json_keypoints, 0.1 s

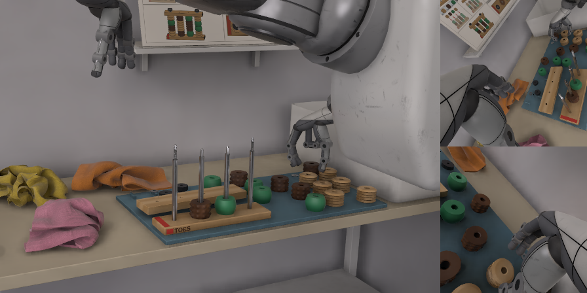R 698 -252 865, 0 0 -100, 94 34 0, 54, tips 13 16 134, 25 86 135, 7 86 135, -11 44 71. L 570 262 1130, 0 0 -100, -77 64 0, 104, tips 9 10 133, 25 -112 135, 6 -113 135, -11 -113 131. Base. Camera -527 632 1288, 86 -45 -25, -46 -89 3
{"right": {"points": [697.7, -252.2, 985.3, 663.0, -264.8, 865.3, 732.6, -239.3, 865.4], "thumb": [12.8, 15.5, 133.9], "index": [25.5, 85.8, 135.3], "middle": [6.8, 85.9, 135.1], "ring": [-10.7, 43.6, 71.4]}, "left": {"points": [569.9, 262.0, 1249.9, 522.4, 301.4, 1129.9, 617.5, 222.2, 1130.0], "thumb": [8.8, 10.0, 133.1], "index": [24.9, -112.4, 134.9], "middle": [6.5, -112.6, 135.3], "ring": [-11.4, -113.3, 131.3]}, "base": [0.0, 0.0, 0.000]}

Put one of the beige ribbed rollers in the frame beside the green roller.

{"right": {"points": [697.3, -251.9, 966.5, 668.1, -262.4, 846.5, 726.7, -241.0, 846.5], "thumb": [13.8, 22.5, 133.9], "index": [25.5, 78.8, 135.3], "middle": [6.8, 78.9, 135.1], "ring": [-10.7, 43.9, 70.9]}, "base": [-0.1, 0.1, 0.000]}
